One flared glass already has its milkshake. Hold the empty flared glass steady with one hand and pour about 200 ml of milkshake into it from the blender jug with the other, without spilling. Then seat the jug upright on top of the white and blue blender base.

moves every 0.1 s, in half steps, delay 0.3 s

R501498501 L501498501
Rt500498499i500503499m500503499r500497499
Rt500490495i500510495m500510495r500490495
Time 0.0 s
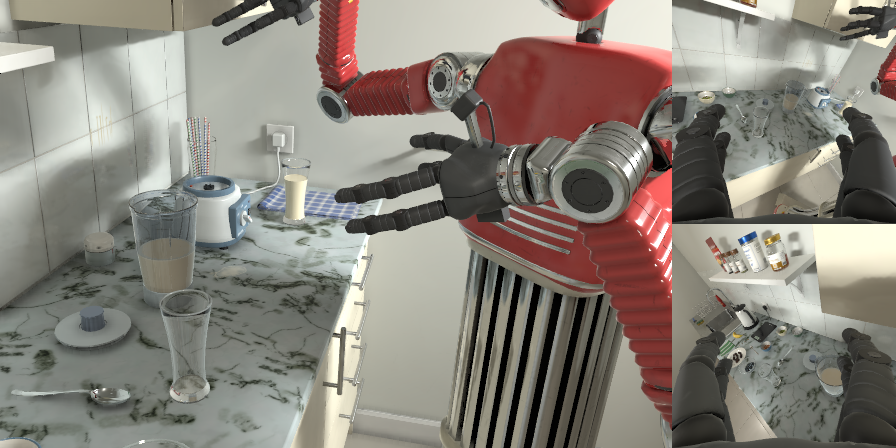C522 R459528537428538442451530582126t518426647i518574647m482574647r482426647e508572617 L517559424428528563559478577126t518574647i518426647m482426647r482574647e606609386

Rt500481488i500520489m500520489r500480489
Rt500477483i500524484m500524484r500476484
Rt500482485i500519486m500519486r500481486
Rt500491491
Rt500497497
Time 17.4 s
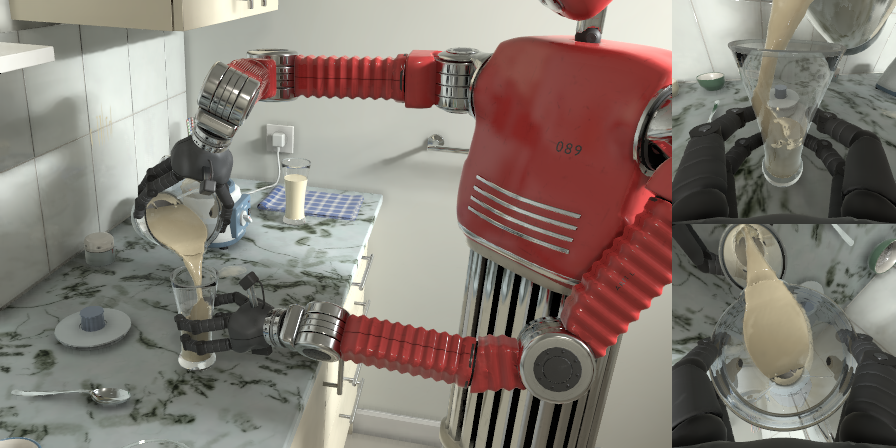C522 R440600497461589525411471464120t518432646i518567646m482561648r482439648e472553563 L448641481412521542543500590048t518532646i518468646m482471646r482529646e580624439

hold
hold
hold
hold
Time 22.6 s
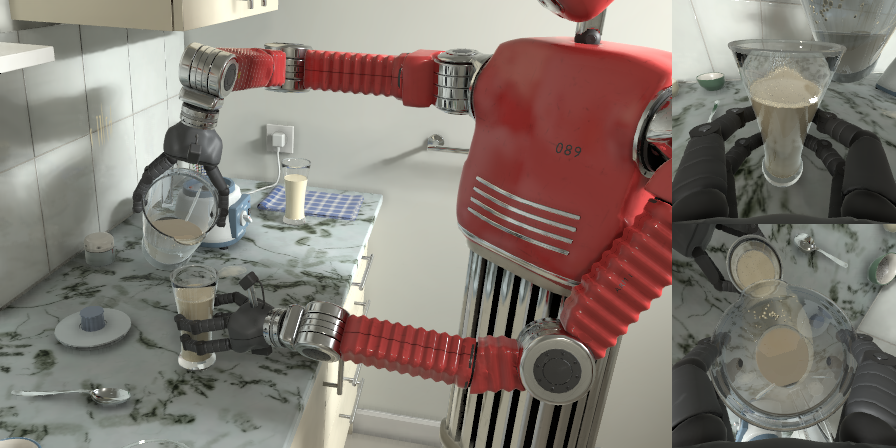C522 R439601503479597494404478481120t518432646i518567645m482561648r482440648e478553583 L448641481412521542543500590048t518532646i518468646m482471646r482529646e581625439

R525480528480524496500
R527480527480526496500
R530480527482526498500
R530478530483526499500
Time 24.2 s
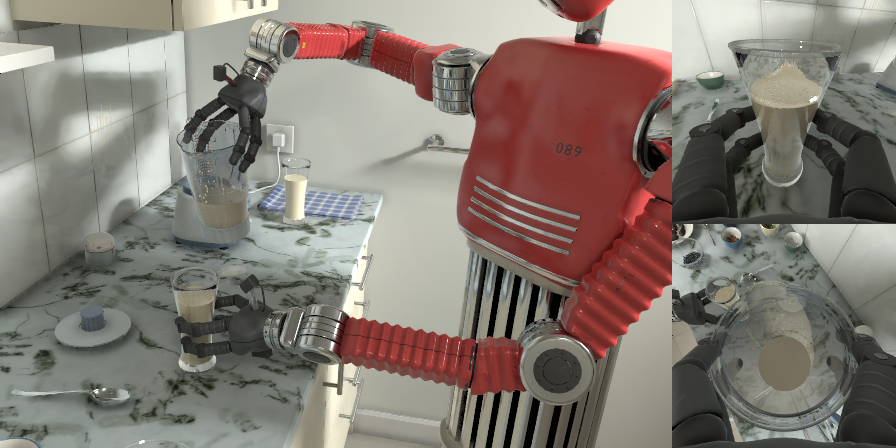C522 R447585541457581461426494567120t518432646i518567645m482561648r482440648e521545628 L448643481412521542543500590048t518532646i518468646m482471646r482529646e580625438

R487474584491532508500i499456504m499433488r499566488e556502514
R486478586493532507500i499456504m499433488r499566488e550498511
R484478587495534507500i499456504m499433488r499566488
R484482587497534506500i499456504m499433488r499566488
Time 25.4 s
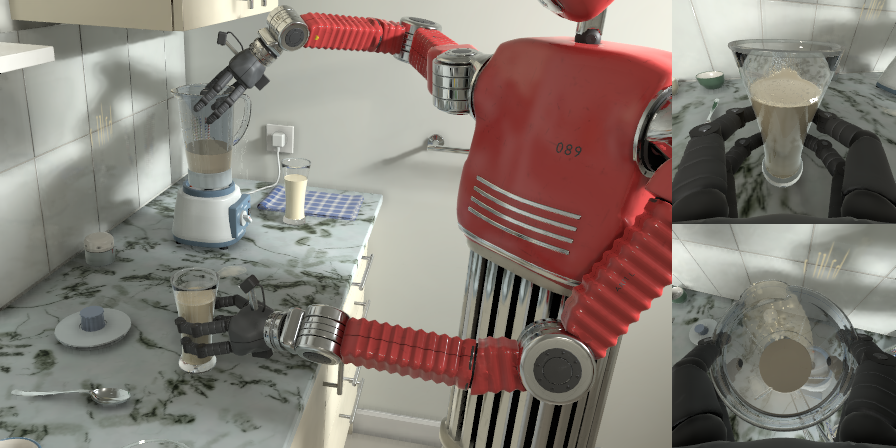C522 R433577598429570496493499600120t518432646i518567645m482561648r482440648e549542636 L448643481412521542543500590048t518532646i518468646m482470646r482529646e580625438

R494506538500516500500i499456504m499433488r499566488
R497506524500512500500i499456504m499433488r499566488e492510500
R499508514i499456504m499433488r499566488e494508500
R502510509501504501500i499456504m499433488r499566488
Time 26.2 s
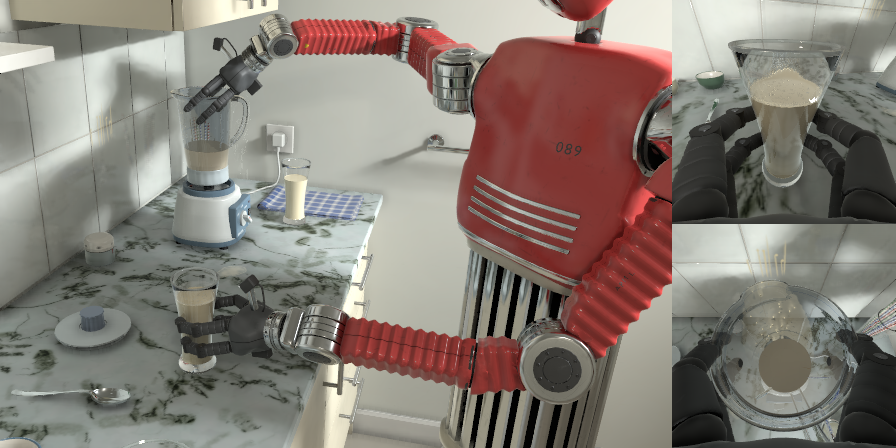C522 R429583616430570513517498598120t518432646i518567645m482561648r482440648e547542636 L448643481412521542543500590048t518532646i518468646m482470646r482529646e580624438

Ri498456504m499433488r499566488
R506494500i498456504m499433488r499566488
R507496499i498456504m499433488r499566488
R507500499i498456504m499433488r499566488
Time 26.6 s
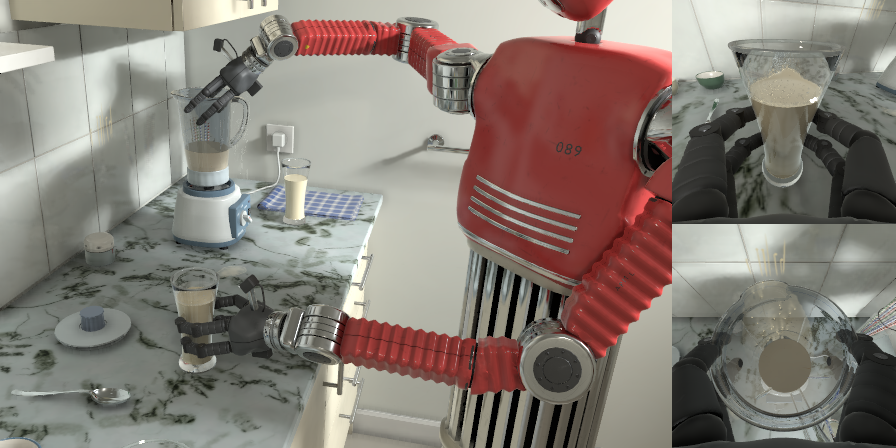C522 R429583616430570514517498598120t518432646i518567645m482561648r482440648e548542636 L448643481412521542543500590048t518532646i518468646m482471646r482529646e580624438

R504504499i498456504m499433488r499566488
R504504499i498457504m499433488r499566488
R504504499i498457504m499433488r499566488
R504504499i498457504m499433488r499566488
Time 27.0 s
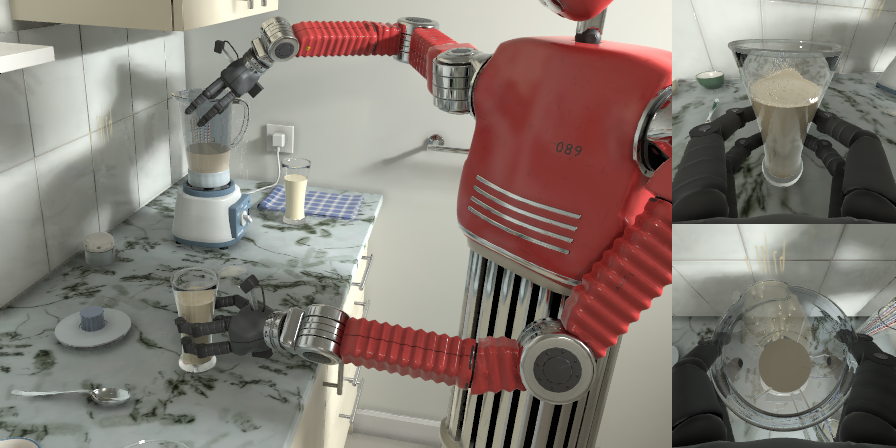C522 R429584616430570514518498598120t518432646i518567645m482561648r482440648e548542636 L448643481412521542543500590048t518532646i518468646m482470646r482529646e580625438

R504504499i498457504m499433488r499566488
R504504499i498457504m499433488r499566488
R504504499i498457504m499433488r499566488
R504504499i498457504m499433488r499566488
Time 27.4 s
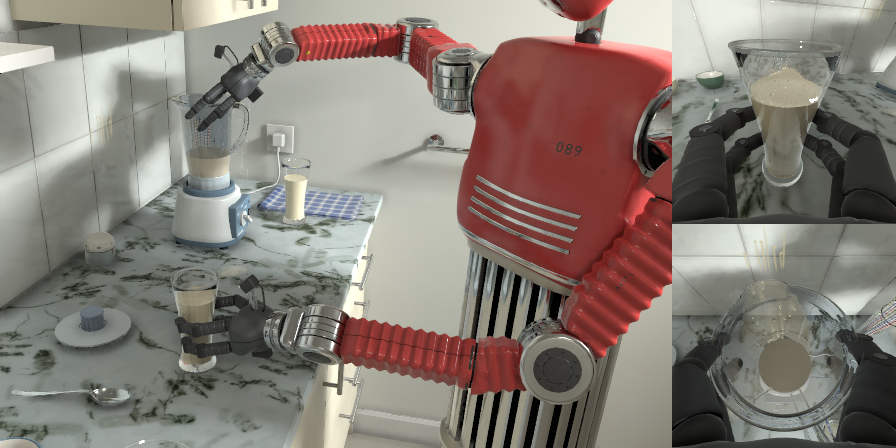C522 R429587616430570514518498598120t518432646i518567645m482561648r482440648e548542636 L448643481412521542543500590048t518532646i518468646m482470646r482529646e580625438

R504502499i498457504m499433488r499566488
R503492500504500502500i498456504m499433488r499567488
R501490499503500500500i498456504m499433488r499567487
R501492501i498457504m499433488r499566488
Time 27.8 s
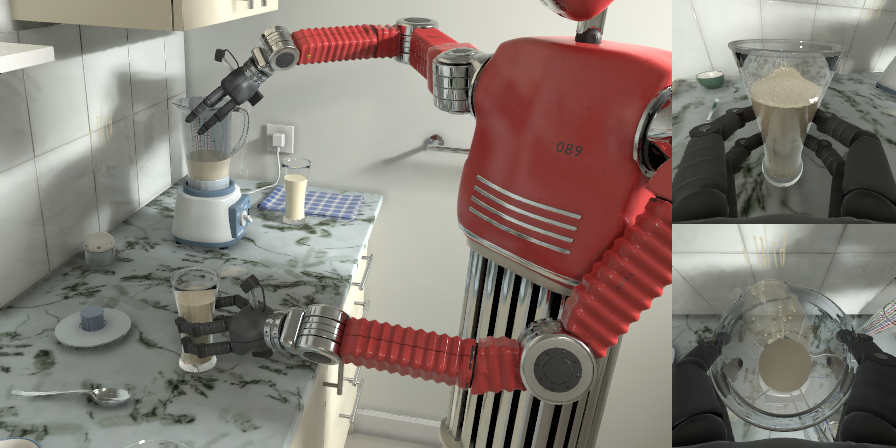C522 R430588616430570514517498598120t518432646i518567645m482561648r482440648e548542636 L448643481412521542543500590048t518532646i518468646m482470646r482529646e580624438

Ri498457504m499433488r499566488
R504492499500500500500i498457504m499433488r499566488
Ri498457504m499433488r499566488 L503496500
R503496500494500497500t501526504i498463505m499442493r499557493 Lt500469489i500544481m500543480r500458481
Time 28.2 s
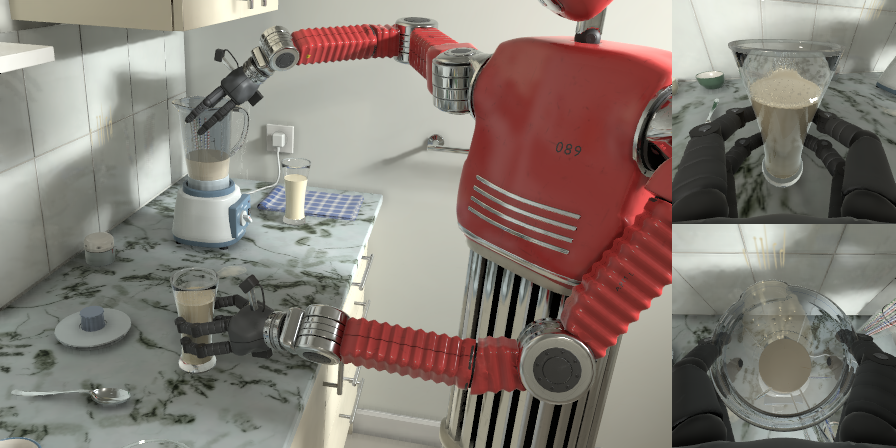C522 R429588616430570514517498598120t518432646i518567645m482561648r482440648e548542636 L448643481412521542543500590048t518532646i518468646m482471646r482529646e580625438

R503496500t500511503i499485504m500475502r500525502 L503498500t500487497i500520495m500520495r500481495
Rt500499500i500500501m500500501r500500501 Lt500501500i500500501m500500501r500500501
R503496500499500499500m500501500r500499500 Lm500499500
Ri500498501 Li500500499r500501500
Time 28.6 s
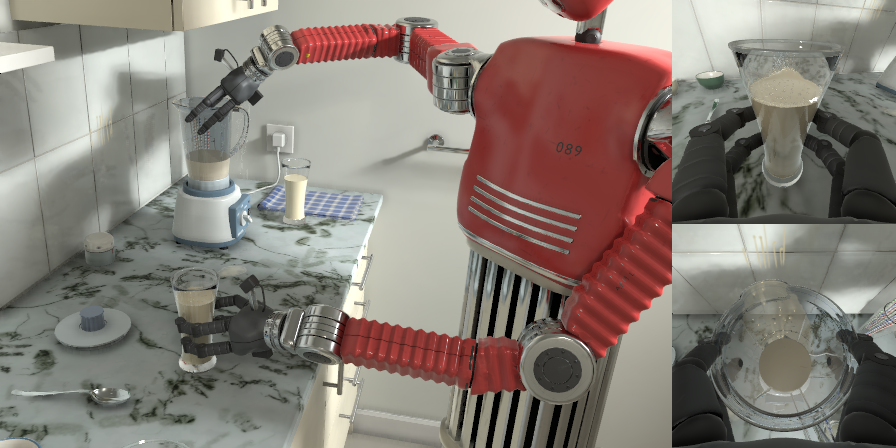C522 R429588616430571513518500598120t519432646i518568645m482561648r482439648e548542636 L448643481412521542543500590048t518532646i518468646m482470646r482529646e580625438

Rt500501501i500497501r500500501 L501500499t500500499i500500499m500500499
Rt500500501i500498501m500501500r500499500 Lt500501499i500499499m500499499r500501499
Rt500497501i500502502m500507500r500493500 Lt500505500i500495500m500494500r500507500
Rt500495500i500505501m500513498r500488498 Lt500510501i500491500m500489500r500513500
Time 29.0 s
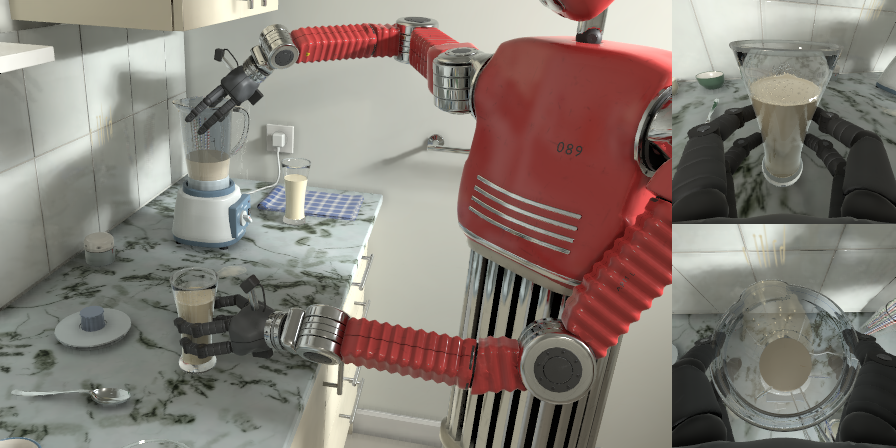C522 R430588616431571512517500598126t518428645i518572644m482564647r482437647e548542636 L448643482412521542543500590054t518535646i518465646m482468647r482532647e580624438

Rt500493497i500507499m500513496r500486496 Lt500512501i500489500m500487500r500514500
Rt500491494i500508496m500511494r500488494 Lt500511500i500489500m500488500r500512500
R504498499t500488491i500511493m500511493r500488493 L504496499t500510500i500489500m500488500r500511500
R513498496t500490493i500512491m500512492r500488492 L512494495t500510500i500489500m500489500r500511500
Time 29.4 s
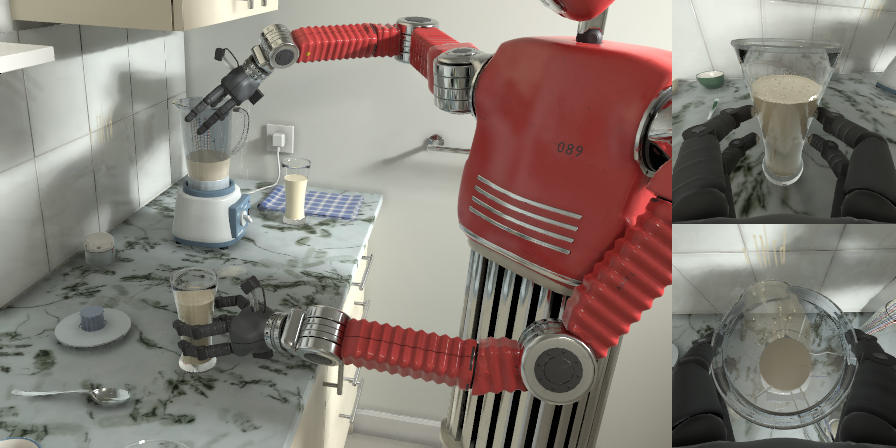C522 R430588616431571512517500598126t518421644i518579644m482574646r482427647e548542636 L449643481412521542543500590067t518542646i518459646m482460646r482540647e580624438

R524496494i500508493m500510493r500490492 L523492490t500511500i500489500m500489500r500511500
R536494492i500503497r500493495 L533490486t500507500i500492500m500492500r500508500
R549492491i500500499 L545488478t500503500
R559492487 L554486473
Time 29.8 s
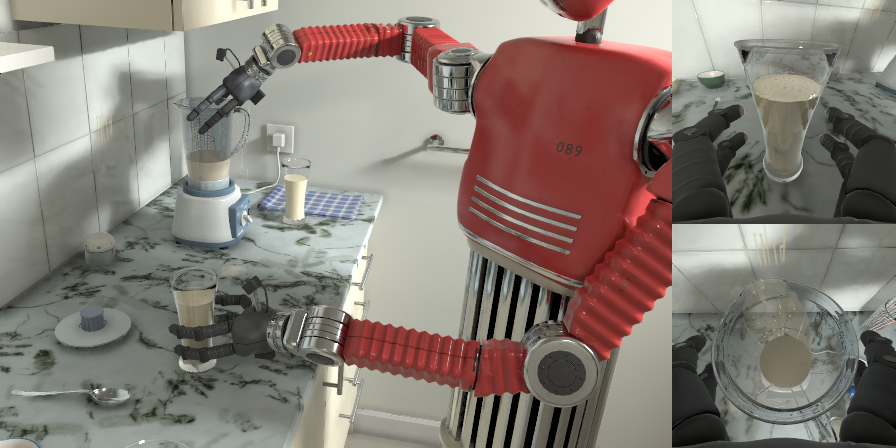C522 R431588615431571512518500598126t518409635i518591637m482587638r482413639e549542636 L450643480412521542543500590094t518556647i518445646m482446647r482554647e582625438

R564490488 L558482472
R564490488e557498497 L558480475
R554490489e548504497 L551482479
R544492490 L542486481
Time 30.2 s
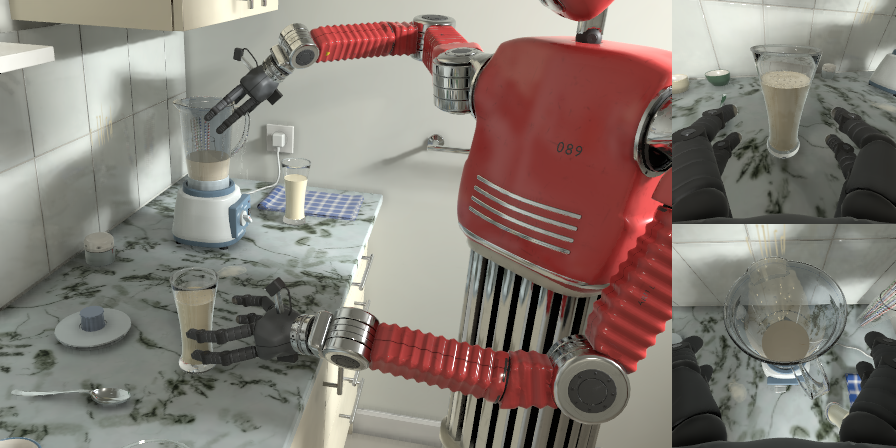C522 R442587613431571512517500598126t518408635i518592635m482591635r482408635e557540637 L460640476412521542543500590105t518561647i518440646m482440647r482560647e591630436

R532494493 L528488483
R520496495 L518492490
R510496499 L509496498
hold
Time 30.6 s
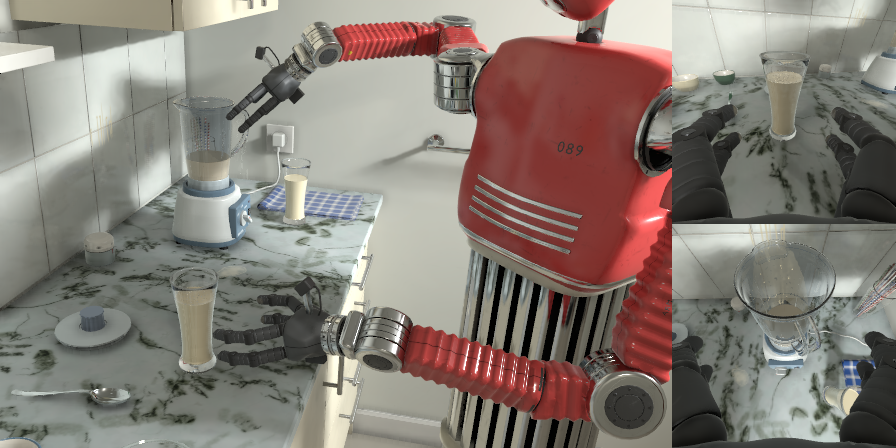C522 R454585611431571512518500598126t518408635i518592635m482591635r482408635e569540636 L471637471412521542543500590105t518561647i518440646m482440647r482560647e602633433

R500498500 L500498500
hold
hold
hold
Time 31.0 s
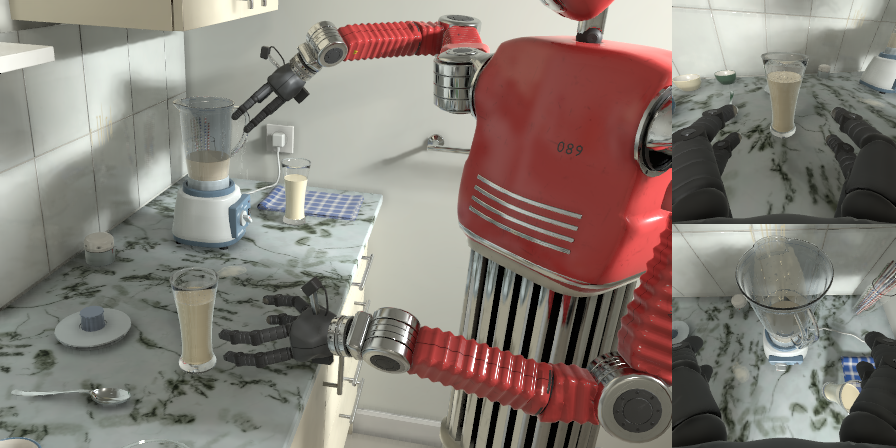C522 R455585611431571512517500598126t518408635i518592635m482591635r482408635e572540636 L472637470412521542543500590105t518561647i518440646m482440647r482560647e605634432

R500498500
R497500500 L497500500
hold
R499498499
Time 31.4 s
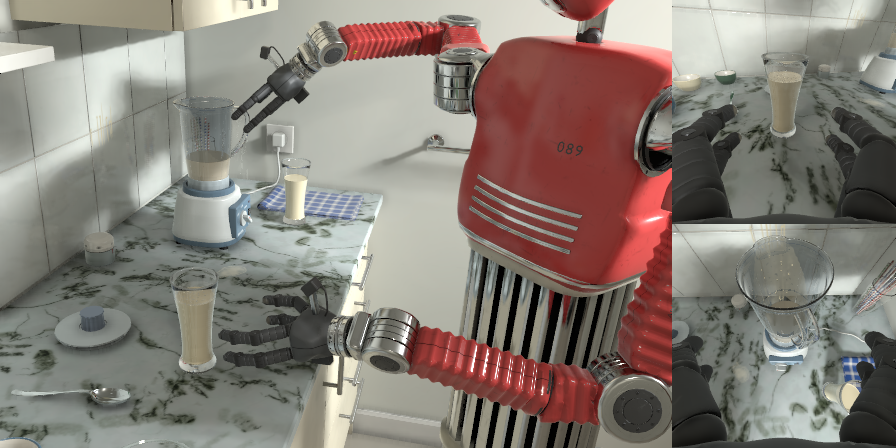C522 R455585610431571512517500598126t518408635i518592635m482591635r482408635e571540636 L472637470412521542543500590105t518561647i518440646m482440647r482560647e605634432

hold
hold
hold
hold
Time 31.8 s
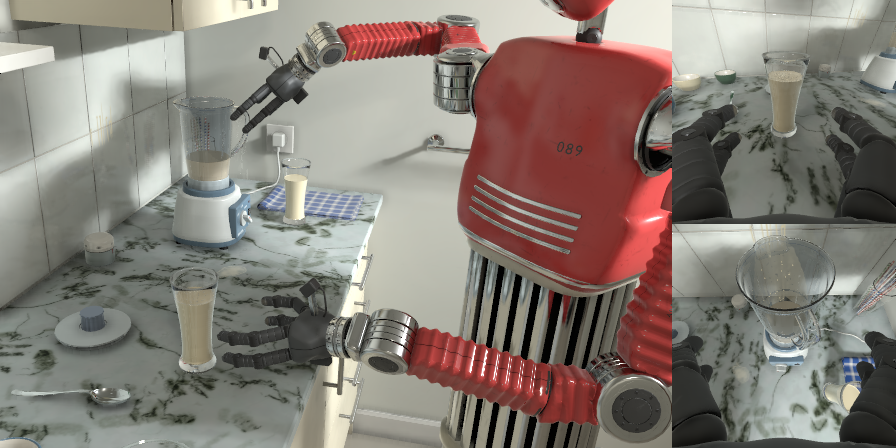C522 R455585610431571512518500598126t518408635i518592635m482591635r482408635e571540636 L472637470412521542543500590105t518561647i518440646m482440647r482560647e604634431

hold
hold
hold
hold
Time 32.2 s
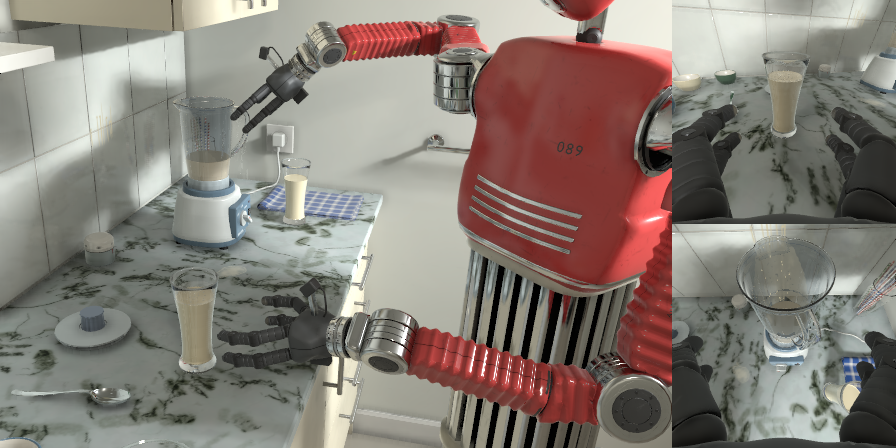C522 R455585610431571512517500598126t518408635i518592635m482591635r482408635e571540636 L472637470412521542543500590105t518561647i518440646m482440647r482560647e604634431

hold
hold
hold
hold
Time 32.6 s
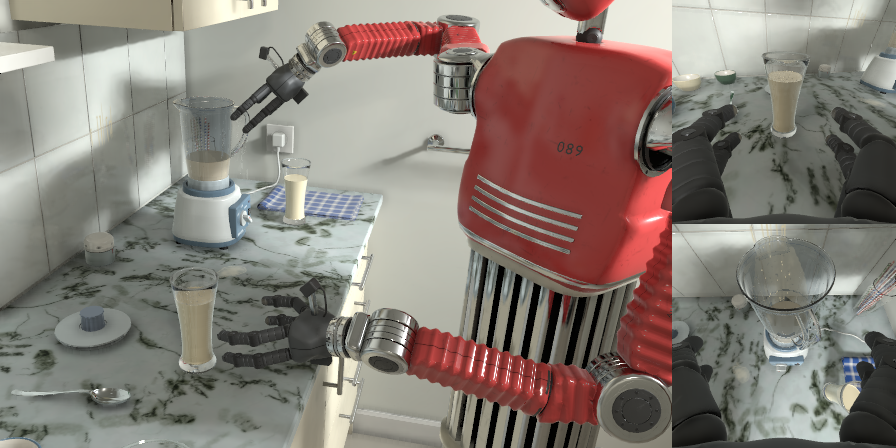C522 R455585610431571512517500598126t518408635i518592635m482591635r482408635e571540636 L472637470412521542543500590105t518561647i518440646m482440647r482560647e604634431

hold
hold
hold
hold
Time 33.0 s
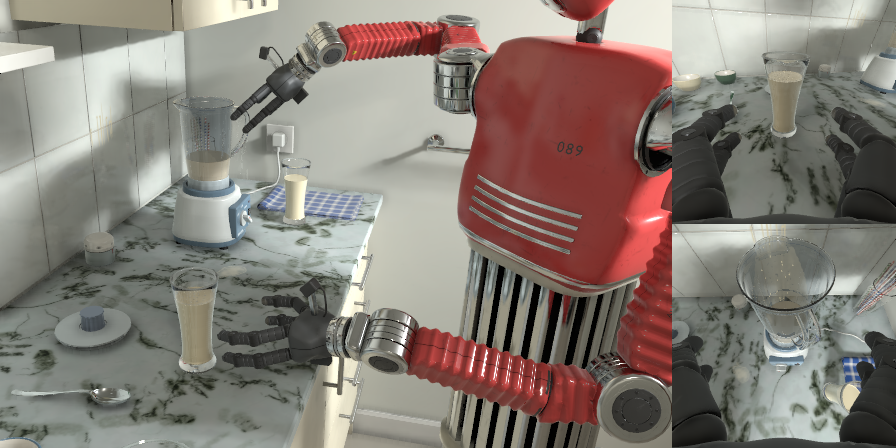C522 R455585610431571512517500598126t518408635i518592635m482591635r482408635e571540636 L472637470412521542543500590105t518561647i518440646m482440647r482560647e604634431

done
